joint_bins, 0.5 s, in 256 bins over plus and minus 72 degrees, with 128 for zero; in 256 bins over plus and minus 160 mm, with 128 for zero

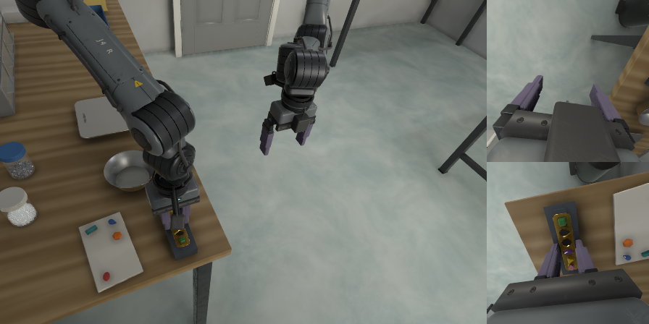R joints 73 46 -97 74 -68 -6 -62, 524 -351 41, 0 0 -100, 1 -100 0, 31. L joints 25 -10 -43 86 26 -114 19, 460 -56 123, 0 0 -100, 0 -100 0, 94. Torso joints 421. Camera 889 -433 654, -57 36 -74, 42 90 12

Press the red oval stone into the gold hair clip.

129 129 128 129 126 128 129 68 128 128 128 128 128 128 128 255 128
